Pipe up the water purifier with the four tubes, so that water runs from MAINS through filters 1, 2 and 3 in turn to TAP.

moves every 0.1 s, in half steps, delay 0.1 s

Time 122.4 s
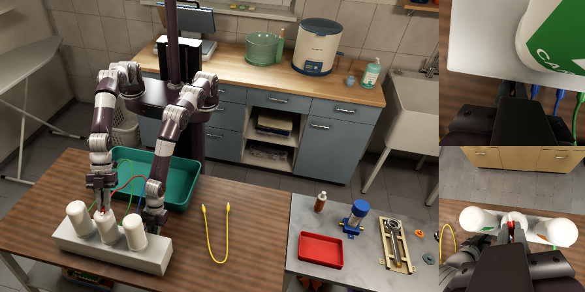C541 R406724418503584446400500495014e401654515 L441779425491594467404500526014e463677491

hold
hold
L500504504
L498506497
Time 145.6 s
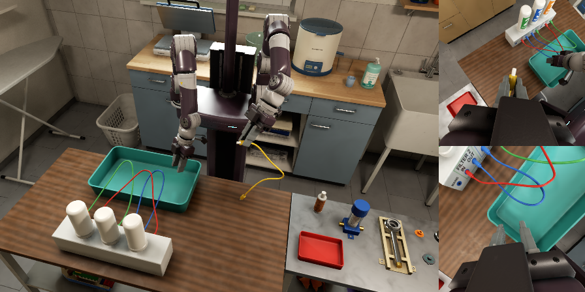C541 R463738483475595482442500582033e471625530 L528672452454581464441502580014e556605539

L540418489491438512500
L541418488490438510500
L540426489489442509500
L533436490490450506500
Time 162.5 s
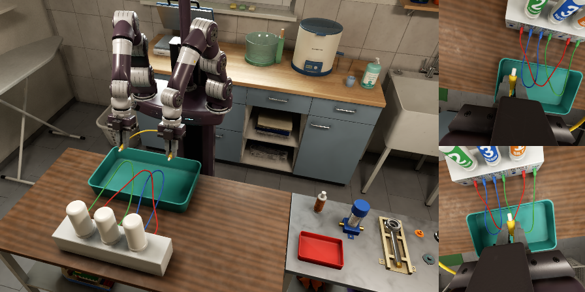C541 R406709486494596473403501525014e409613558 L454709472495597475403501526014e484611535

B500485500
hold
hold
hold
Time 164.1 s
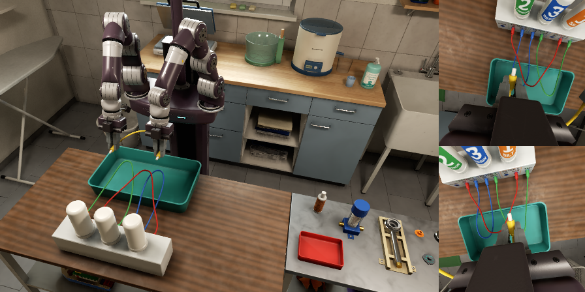C541 R401716483493596474403500525014e405618550 L446709469494596474404501527014e477614531

R487594445 L431514413479516508500
R487596445 L426514404475518510500
R488594447 L423512403475520510500
R488596447 L423512403475520510500
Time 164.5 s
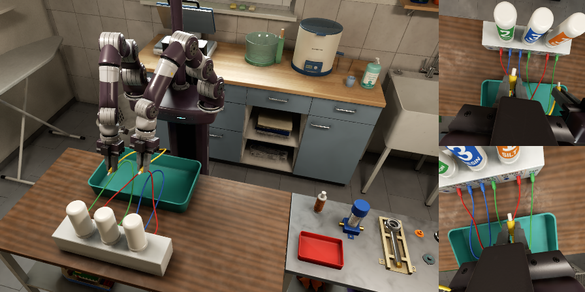C541 R398737471493596474403500526014e403633532 L430713449485591462407501538014e469624520

R488596447 L423512403475518512500
R488594447 L425514407477518513500
R488594447 L429516414483514510500
R488588447 L439518422486510508500
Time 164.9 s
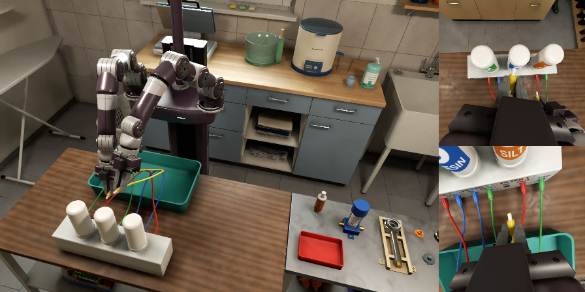C541 R395756460493596474403500526014e401648521 L415716430474584453413501549014e463636511

R489574453 L454516444
R491560461 L470514464
R493544467 L486516483502500499500
R495530475 L496522498505500497500
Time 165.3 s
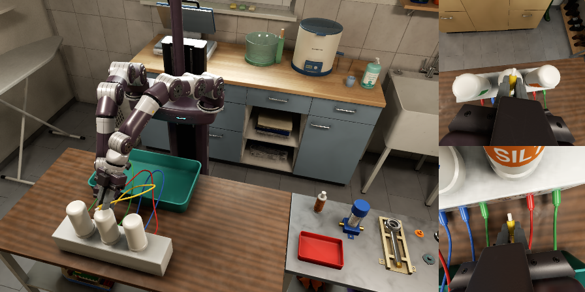C541 R393773449493596474403500526014e399668513 L404720416470581450415501552014e457652503

R497516488 L501526502507500496500
L502526503509500495500
L502518503
L502518503503500498500
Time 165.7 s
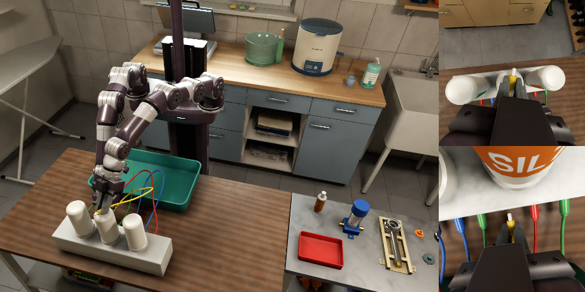C541 R392778446493596473403500525014e399674512 L404724416472584454415500553014e456660500

R500500500
hold
hold
hold
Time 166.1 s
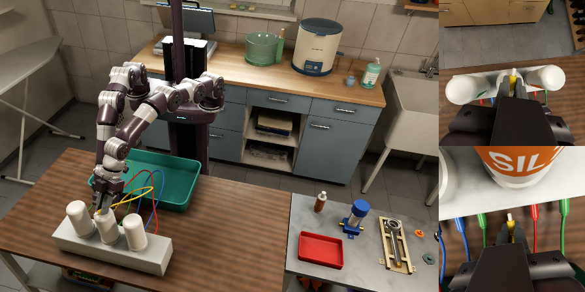C541 R392778446493596473403500525014e399675512 L404724416472584454415500553014e455661500

R502500499
hold
hold
hold
R497500495502500499500
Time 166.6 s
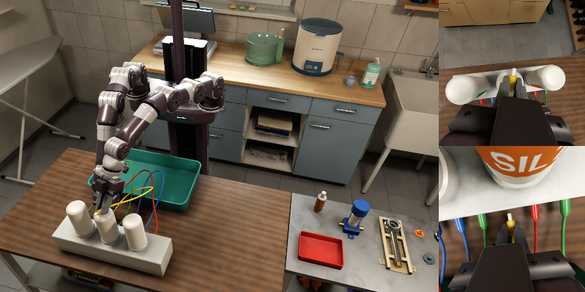C541 R392778446493596473403500525014e399675512 L404724416472584454415500553014e455661500

R496500489503502498500
R495498487
R496498489
R495498484 L502522503
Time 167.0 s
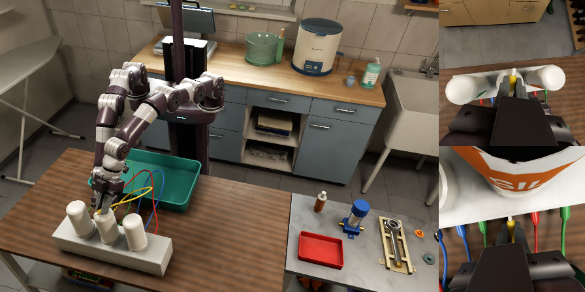C541 R391778443494597475404501526014e398678511 L404724416472584454415500553014e455661500

R495498480 L502526503
R494498478498500501500 L503530505
R493500472497500502500 L504534507
R491500468495500503500 L504534511
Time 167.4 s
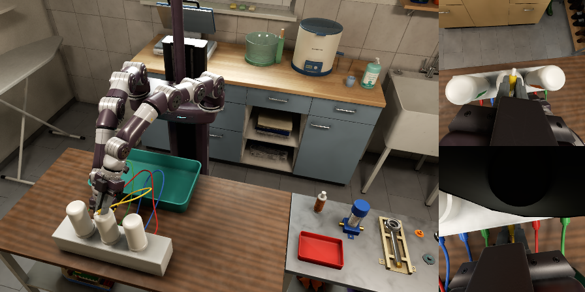C541 R390778440494597476404500526014e398683510 L404724416471583452415500553014e455661500

R489500465492500502500 L504534514
R492498470 L505534516
R491498473 L504534511
R493498481494500501500 L502534503
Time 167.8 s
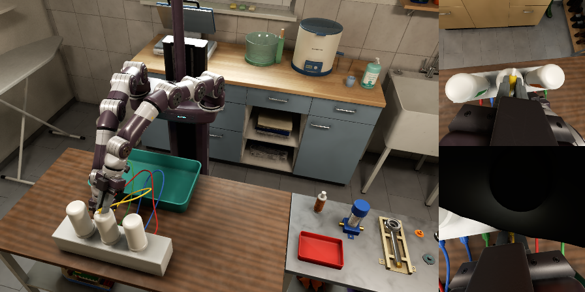C541 R390778440494597476403500526014e398685510 L404724417471583452415500552014e456660500

R497498490496500500500 L500534500
R500498500 L500534496
R502498508498500501500 L500532496
R503498510
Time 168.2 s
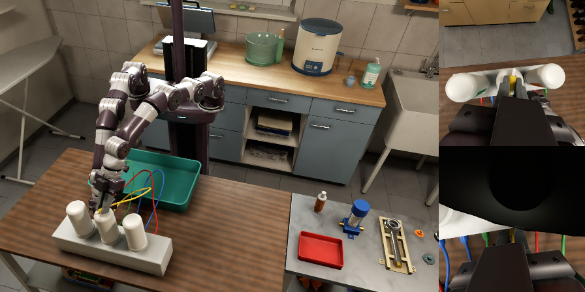C541 R390778440493596474403501526014e398682510 L404724417472585455415500552014e455661500

hold
L500532493
hold
hold
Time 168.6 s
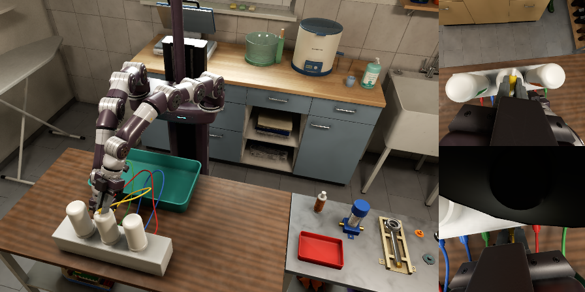C541 R390778440493596473403500526014e398682510 L404724417472585455415500552014e455661500

hold
R503498510503500498516 L500506496
L503484501
L521468529
R502490508 L546468568
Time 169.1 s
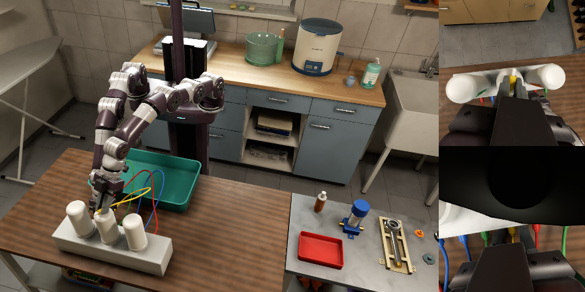C541 R390779440494597475403501526030e398681511 L404724416473585455415500553014e456660500

R505470516 L571506575505496497500
R508448521498500501500 L583548556510490494500
R516422516497496502500 L584578530514486492500
R525400507490492503496 L584590514514486492500
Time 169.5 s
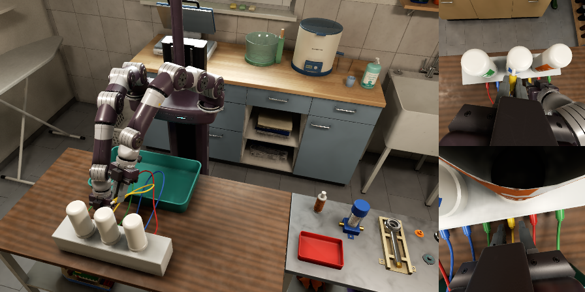C541 R391772443494596474403501526030e398673512 L417725429475586456413500550014e462642507

R537384497484488505500 L584590509514486492500
R550374487480482505497 L583588512514484492500
R554370482474480503500 L581586513513484495500
R552374474474480503500 L581586513513486495500
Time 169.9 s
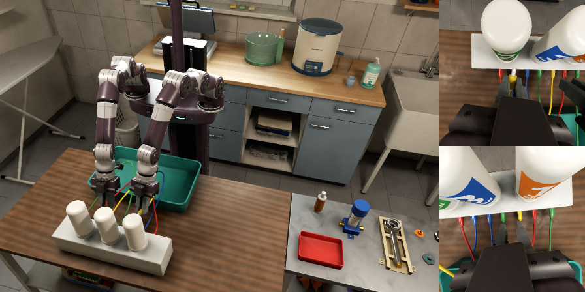C541 R400745441494591460401500515023e404647521 L438748431486593465408501538014e468650499

R542388453478482501500 L580588511513486495500
R529410430481486499497 L573586506511486496500
R510444413487490501500 L555580496510490497500
R494474409491494501500 L534570483505494497500
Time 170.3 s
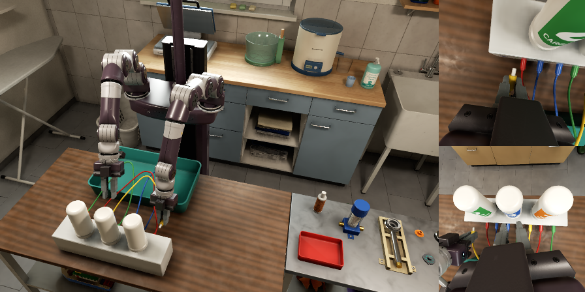C541 R408722429499584445400500503020e406644521 L455767432492596473404500528014e473663492

R485492423 L513552479503496498500
R487502445 L500536479
R491512473 L497516490
R495522496
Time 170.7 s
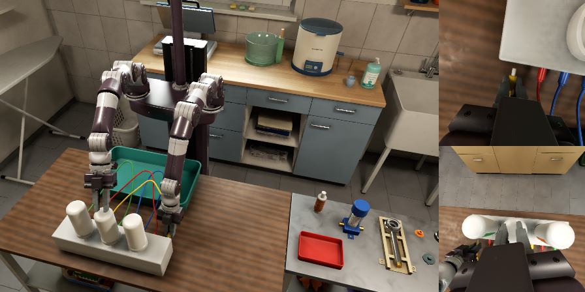C541 R406721414500583444400500501020e405656515 L457778427494597476403500526014e474672489

R500526504
R500526504
R500528504 L500500500
R500530504
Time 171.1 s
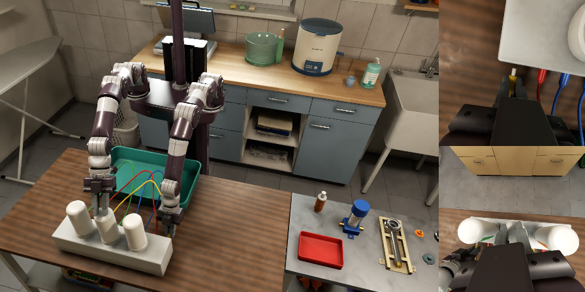C541 R405724413500581441400500501020e405659513 L457778428494597475403501526014e474673489

hold
hold
hold
hold
L500500496
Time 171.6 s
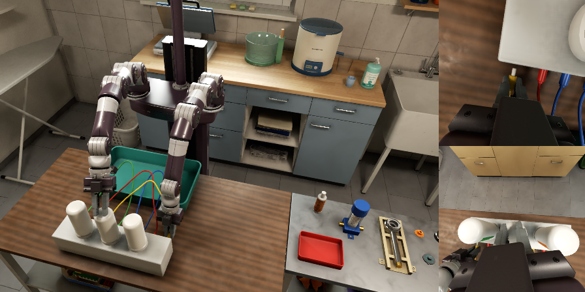C541 R405724413500581441400500501020e405659513 L457778428494597475403500526014e474674489

hold
L501500497
hold
hold
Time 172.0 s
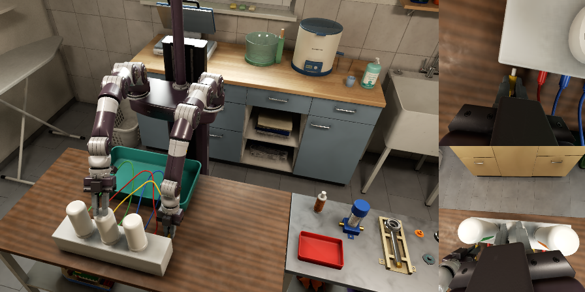C541 R405724413500581441400500501020e405659513 L457778427494597475403500526014e474674489

L495500496502502499500
L492500491503502498500
L493500488
L496500486
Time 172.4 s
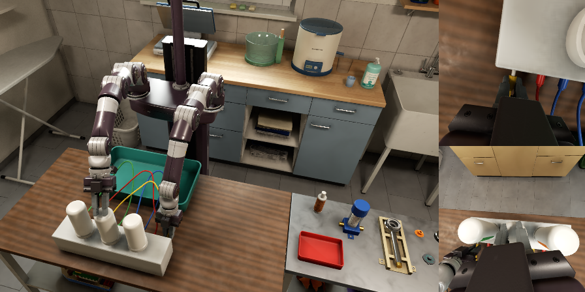C541 R405724413500581441400500501020e405659513 L456779425495597477404501527014e473677488

L496500481
R500532504 L495500480
R501534506 L494500478
R502536508 L494500473
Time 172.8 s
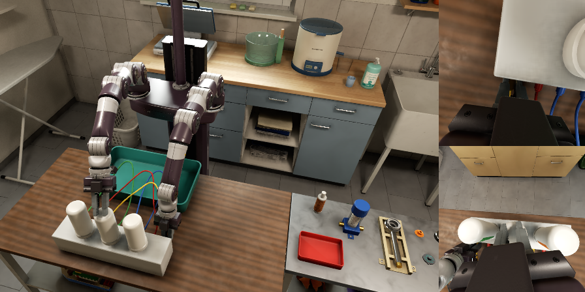C541 R405724413500580440400500501020e405660513 L455778422495597478404501526014e473681488

R503536512 L491500468495500503500
R505536516507498500500 L491500464
L494500469
L493500472
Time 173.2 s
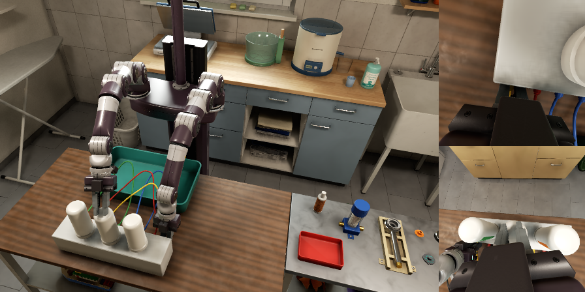C541 R405724414500579439400500501020e405658514 L455779421495598479404500526014e474685488

R501538506 L496500481
R501538502 L498500492494500501500
R499536498 L500500500496500500500
L501500509
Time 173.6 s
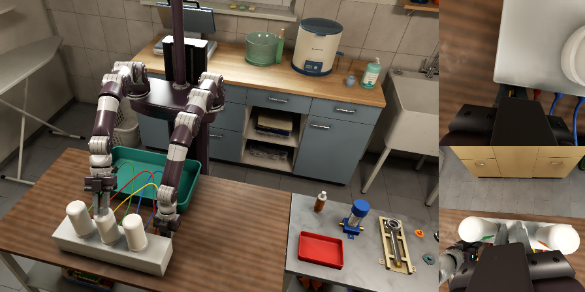C541 R405724414500580440400500501020e405658514 L455779421494597478404501526014e474684488

R496534498 L502498511500502500500
hold
hold
hold
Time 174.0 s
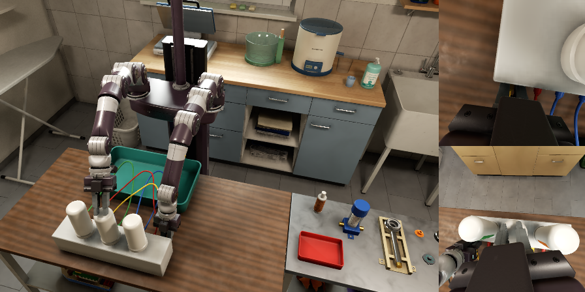C541 R405724414500581442400501500020e404659514 L455779421494597476404501527014e473681488

hold
R497534499 L498498501
R498534501 L498498492502500499500
R499534503 L495498484
R500534504 L495500480497500502500
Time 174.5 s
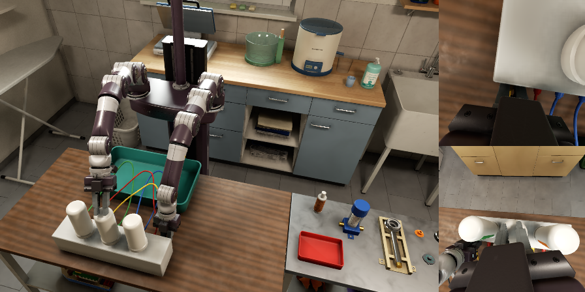C541 R406724414500581441400500500020e404659514 L455779421495597478404501527014e474683488

R501534506 L494500478
L495500480494500501500
R499534503 L497500488496500500500
R499532498 L499500498496500500516
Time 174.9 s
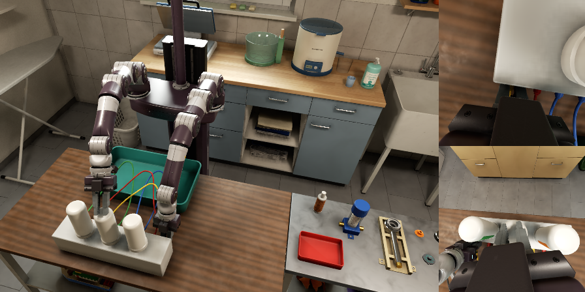C541 R405724414500580440400500500020e405658514 L455779421495598479404501526014e474684488

R499512498 L500500500
R498490504 L501496502500500500500
R497474539 L501474506
R498466584500502500500 L503448521
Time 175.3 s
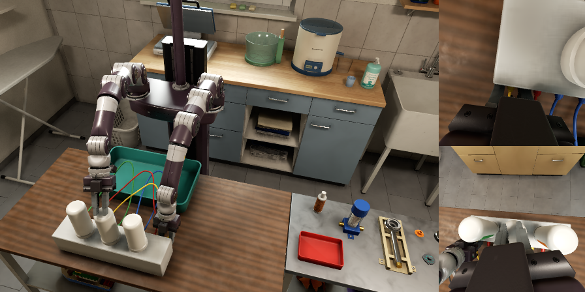C541 R405722416500582443400500500020e404653516 L455777420495598479404501526030e474679488

R494480621504504500500 L505424541
R488508634510506501503 L508414558
R478528630514508501500 L508414574500498500500
R475538625518510499500 L509424587500498500500
